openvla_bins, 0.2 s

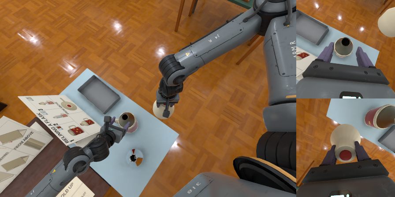R 83 28 700, 0 36 93, -100 3 -2, 56. L -140 124 716, 22 -32 92, 94 31 -12, 70. Base. Camera 987, 0 -36 -93

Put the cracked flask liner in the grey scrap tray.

128 128 128 128 128 128 125 132 122 146 128 128 128 153 128 128 128
